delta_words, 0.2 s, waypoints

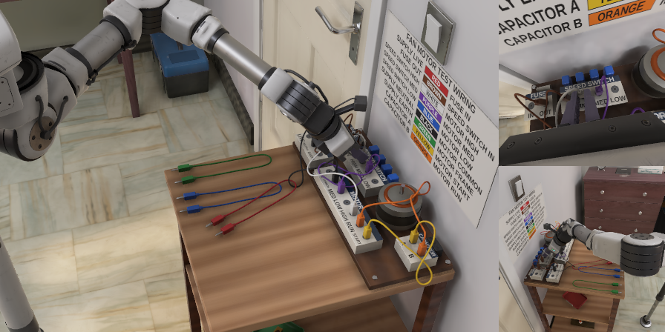R 229 916 1036, 62 76 19, 29 1 -96, 10. Base. Camera 1802, 0 68 74, 100 1 0

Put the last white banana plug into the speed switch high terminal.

R down 5 tipaway 0 close 10
